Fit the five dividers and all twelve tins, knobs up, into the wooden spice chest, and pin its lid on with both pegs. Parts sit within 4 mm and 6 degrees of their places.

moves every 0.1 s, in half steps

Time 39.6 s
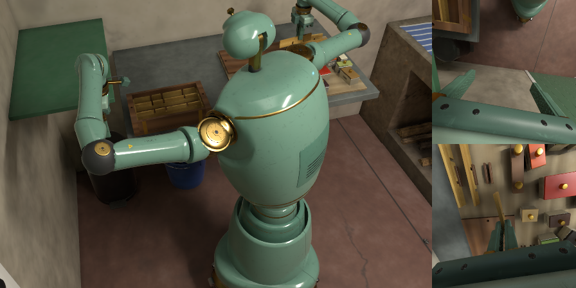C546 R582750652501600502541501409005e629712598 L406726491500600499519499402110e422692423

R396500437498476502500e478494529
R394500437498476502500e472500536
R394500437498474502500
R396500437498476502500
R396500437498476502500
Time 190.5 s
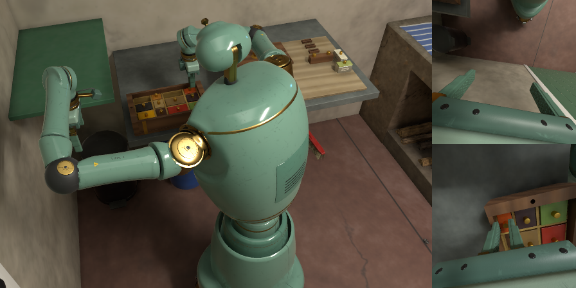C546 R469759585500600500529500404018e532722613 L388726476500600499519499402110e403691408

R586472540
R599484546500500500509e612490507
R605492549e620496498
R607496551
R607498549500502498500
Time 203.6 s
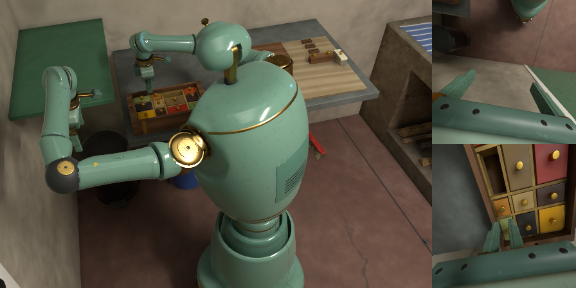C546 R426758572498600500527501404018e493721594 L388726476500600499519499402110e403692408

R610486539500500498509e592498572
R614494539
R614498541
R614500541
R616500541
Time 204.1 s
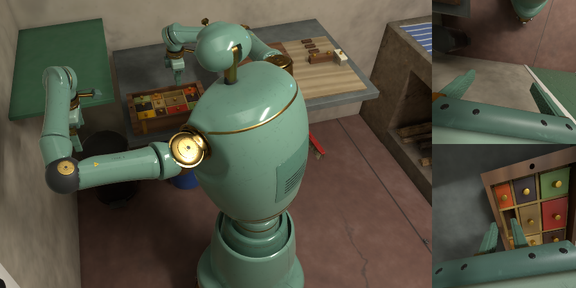C546 R454756583498600501527501404027e519720610 L388726476500600499519499402110e403692408

R618500542e616502531
R616498541e617502521
R614498541e621498514
R612500539e622494504
R614500539
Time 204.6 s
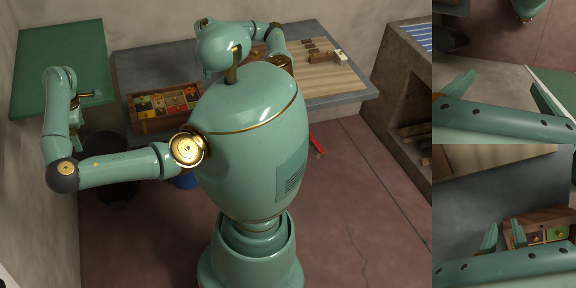C546 R486756595498600500527501404027e550720615 L388726476500600499519499402110e403692408

R614500541
R614500541
R616500541
R616498541
R614498539
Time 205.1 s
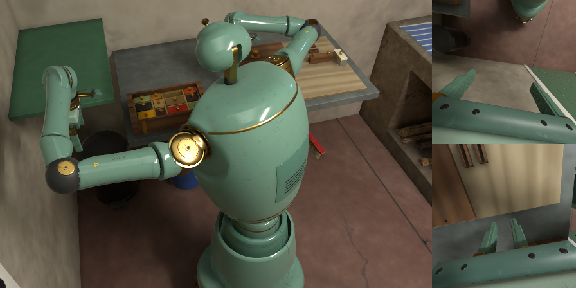C546 R515756605499600500527500404027e584712606 L388726476500600499519499402110e403692408

R616498541500500498500
R614498541
R614498541
R612498539e565464420
R614498539e553478425
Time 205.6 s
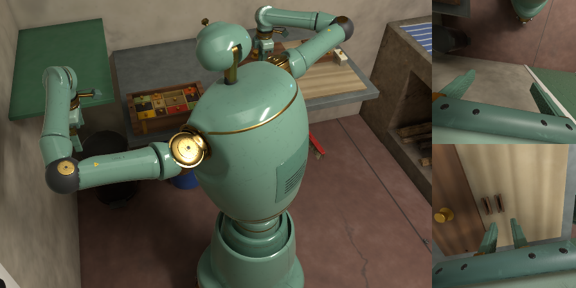C546 R544756616499600500527500404027e607698585 L388726476500600499519499402110e403692408

R614500541e544486431
R614500541500500498500e536494440
R612498541e527502452
R612498539e523506457
R612500539e516508467
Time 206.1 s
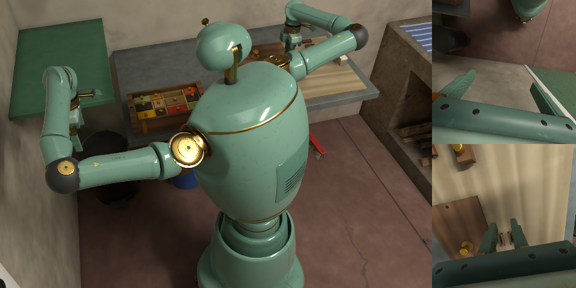C546 R573756627499600500527500404027e617697570 L388726476500600499519499402110e403692408

R610500541e511510477
R612498541e509512487
R612498541e504512496
R612500541e502516502
R610500541e497518514
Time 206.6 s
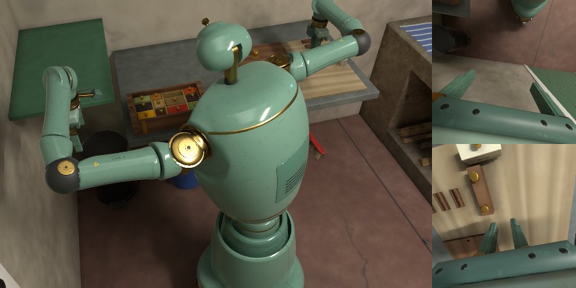C546 R602756637499600500527500404027e619700567 L388726476500600499519499402110e403692408

R610500541500500498500e492518524
R611502543e486520535
R604506541e481520543
R596510538e477520549
R576514531
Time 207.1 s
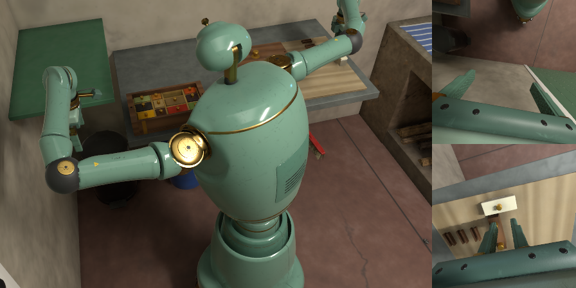C546 R629758647499600499527499404027e615705576 L388726476500600499519499402110e403692408

R545520519
R519518511
hold
hold
hold
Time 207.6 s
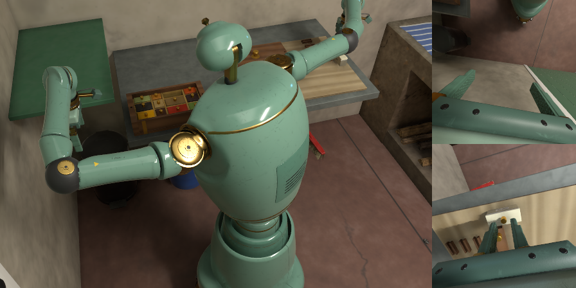C546 R633761649500600500527500404027e612707580 L388726476500600499519499402110e403691408

hold
R500514500500502500500
R502528500
R500532502
R500526502
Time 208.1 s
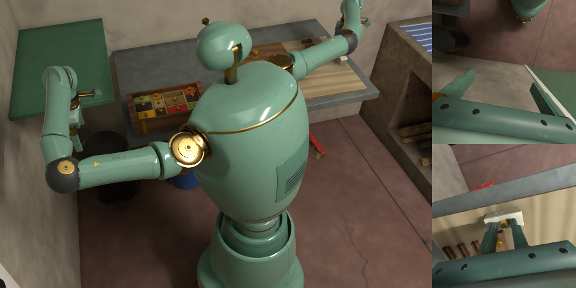C546 R633766650500600500526500403027e612709580 L388726476500600499519499402110e403691408

R500514500
hold
hold
R500498500502500500473
hold
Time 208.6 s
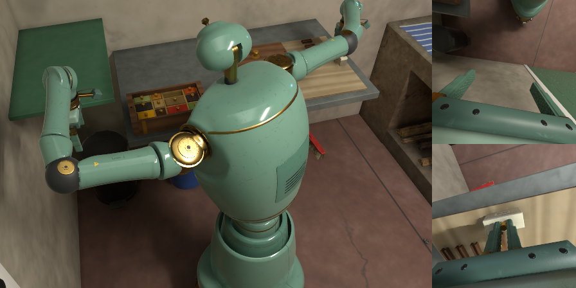C546 R633767650500600500526500403012e612709580 L388726476500600499519499402110e403691408

hold
hold
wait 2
R500480498
R500456498
R494430496
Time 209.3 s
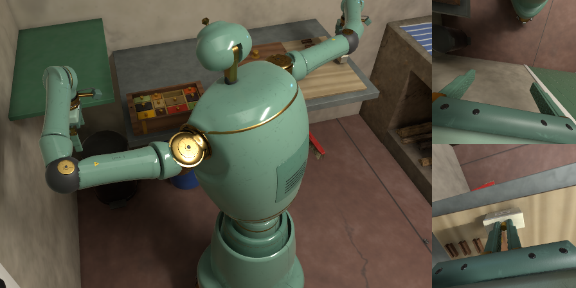C546 R633761650500600500526500403012e613708580 L388726476500600499519499402110e403691408

R484416493
R457422483498496500500
R428440473498492500500
R408462464500486500500e521480455
R398478459500478502500e519488457
